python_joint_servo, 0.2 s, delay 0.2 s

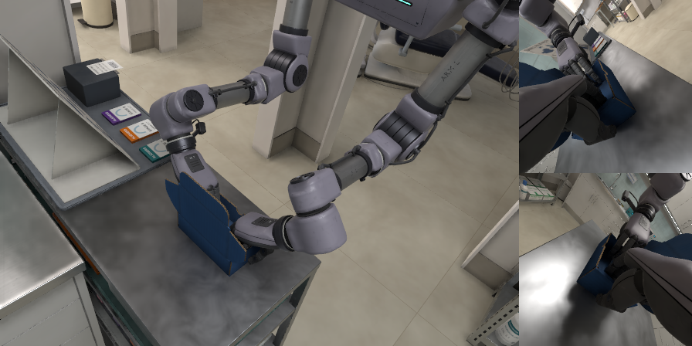R joints 6 -10 92 35 -88 -92, 438 -68 25, 18 14 -97, -2 99 14, 27, tips 15 34 125, 23 77 126, 5 75 126, -11 40 66, -27 37 59. L joints 3 -10 95 33 -85 -91, 434 82 21, 21 -11 -97, -4 99 -12, 26, tips 15 -26 124, 22 -67 125, 5 -67 125, -11 -39 65, -27 -38 59. Torso joints 658. Base. Camera 815 372 697, -58 -45 -68, -71 69 15
right.servo_j([0.100, -0.183, 1.602, 0.607, -1.541, -1.606])
right.gripper.move(0.027)
right.move_thumb(0.015, 0.034, 0.125)
right.move_index(0.023, 0.077, 0.126)
right.move_middle(0.005, 0.075, 0.126)
right.move_ring(-0.011, 0.040, 0.066)
right.move_little(-0.027, 0.037, 0.059)
left.servo_j([0.051, -0.178, 1.651, 0.579, -1.487, -1.584])
left.gripper.move(0.026)
left.move_thumb(0.015, -0.026, 0.124)
left.move_index(0.022, -0.067, 0.125)
left.move_middle(0.005, -0.067, 0.125)
left.move_ring(-0.011, -0.039, 0.065)
left.move_little(-0.027, -0.038, 0.059)
torso.move(0.658)
base.move(0.000, 0.000, 0.000)

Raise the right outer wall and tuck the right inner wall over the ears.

right.servo_j([0.096, -0.180, 1.607, 0.609, -1.543, -1.605])
right.gripper.move(0.003)
right.move_thumb(0.017, 0.055, 0.116)
right.move_index(0.022, 0.062, 0.123)
right.move_middle(0.005, 0.063, 0.122)
right.move_ring(-0.011, 0.040, 0.063)
right.move_little(-0.027, 0.037, 0.057)
left.servo_j([0.051, -0.175, 1.624, 0.587, -1.479, -1.584])
left.gripper.move(0.011)
left.move_thumb(0.016, -0.033, 0.122)
left.move_ring(-0.011, -0.039, 0.072)
